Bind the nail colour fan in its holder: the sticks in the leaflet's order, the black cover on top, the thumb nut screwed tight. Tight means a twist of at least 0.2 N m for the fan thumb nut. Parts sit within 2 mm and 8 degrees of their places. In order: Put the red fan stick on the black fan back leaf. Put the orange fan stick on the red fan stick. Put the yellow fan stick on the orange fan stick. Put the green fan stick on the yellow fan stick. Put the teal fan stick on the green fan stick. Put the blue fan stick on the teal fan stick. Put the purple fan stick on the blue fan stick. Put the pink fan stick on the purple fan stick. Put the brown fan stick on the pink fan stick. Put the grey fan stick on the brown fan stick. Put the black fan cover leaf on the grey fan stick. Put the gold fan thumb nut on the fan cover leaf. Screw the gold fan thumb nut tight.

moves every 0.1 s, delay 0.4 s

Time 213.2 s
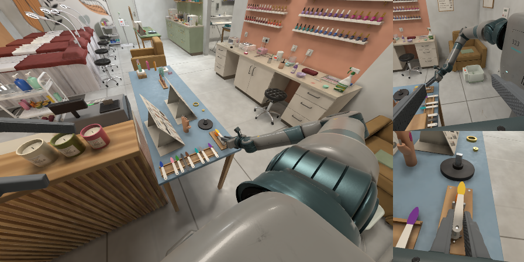C547 R548681405466562571590500543018e628582331 L435553288589535529534490407128e355598223

hold
R500502498500500500500
hold
hold
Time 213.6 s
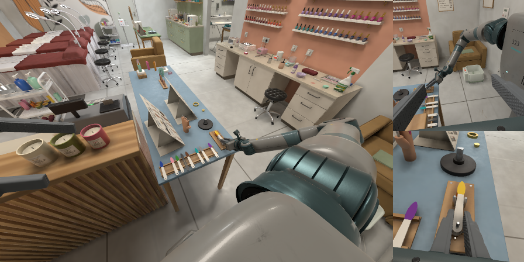C547 R548687405466562571590500543032e627589328 L435553288589535529534490407128e355598223

R500485499
R498473498
R488466490
R475468479
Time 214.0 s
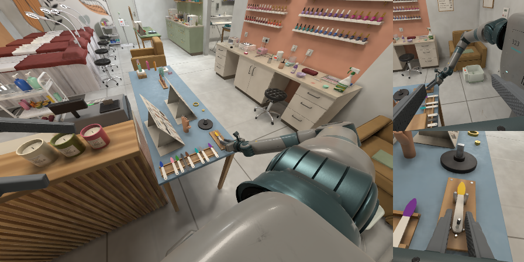C547 R548688405466562571590500543025e627590328 L435553288589535529534490407128e355598223

R461478469
R453489462e492532493
R447498458
R445501457
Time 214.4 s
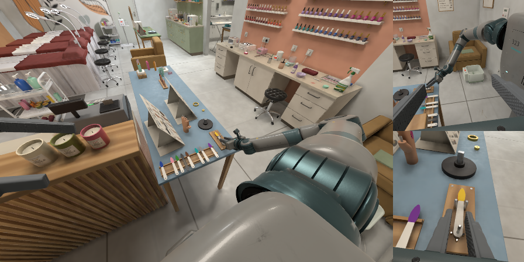C547 R544680403466562571590500543025e627583331 L435553288589535529534490407128e355598223

R444502456
R444502456
R444502456
R444502456
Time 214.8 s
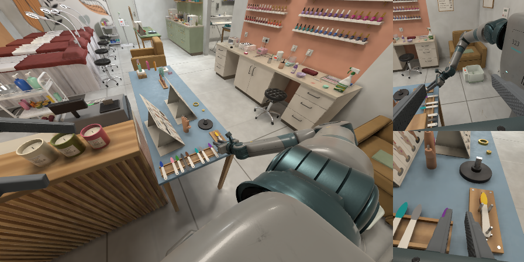C547 R529678391467562571591500542025e624595328 L435553288589535529534490407128e355598223

R444502456
R443502456
R444501456
R444500455
